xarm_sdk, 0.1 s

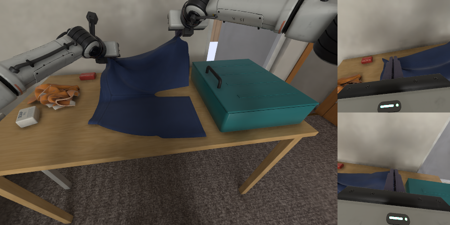R 796 -230 1046, 90 -8 -44, -9 -100 -1, 4. L 841 71 960, 89 -13 -44, -15 -99 1, 3. Base. Head -14 41. Camera 152 -21 1180, 73 -19 -66, -25 -97 0
right.set_servo_cartesian([796.4, -229.8, 1045.8, -178.6, -64.1, -6.4])
right.set_gripper_position(24)
left.set_servo_cartesian([840.8, 71.5, 960.3, 179.0, -63.8, -7.5])
left.set_gripper_position(21)
base.move(0.0, 0.0, 0.0)
head.move(-14.4, 41.2)

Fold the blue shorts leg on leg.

right.set_servo_cartesian([796.1, -230.4, 1045.5, -178.7, -64.1, -6.4])
right.set_gripper_position(6)
left.set_servo_cartesian([840.7, 71.8, 960.4, 179.0, -63.8, -7.5])
left.set_gripper_position(0)
